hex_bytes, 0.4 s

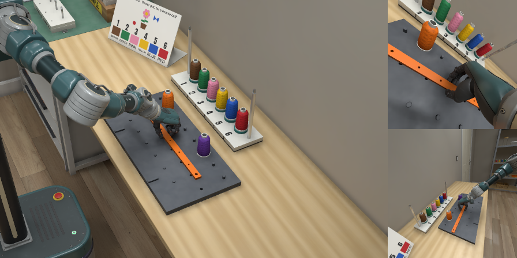R -66 1305 1439, -1 100 1, 87 0 49, 19, tips 15 28 125, 24 62 126, 7 62 126, -10 41 66, -21 39 59. Base. Camera 2140, 2 67 75, 100 -2 0

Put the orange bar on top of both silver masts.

7FE8047A1800800800F7980C8677E57EE7CB7E77F67CD7E87FA7FF7C18078057C4800800800
